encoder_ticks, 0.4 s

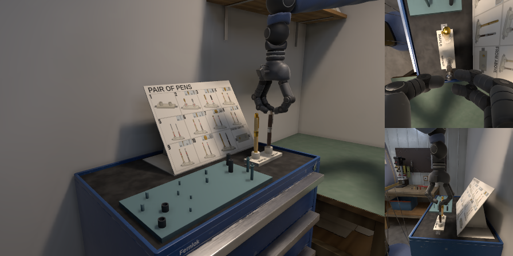R joints 120 64 -122 120 -80 9 162, 623 -430 160, 0 0 -100, 95 -32 0, 15, tips 0 -20 159, 15 19 161, -15 16 160. Torso joints 820. Base. Camera 304 400 312, 62 -75 -23, -77 -63 -2
3416,2771,665,3417,1136,2148,3895,15,0,-20,159,15,19,161,-15,16,160,820,0,0,2048

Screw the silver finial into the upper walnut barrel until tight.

3417,2769,662,3413,1137,2150,3791,16,0,-20,159,15,18,160,-15,17,160,820,0,0,2048
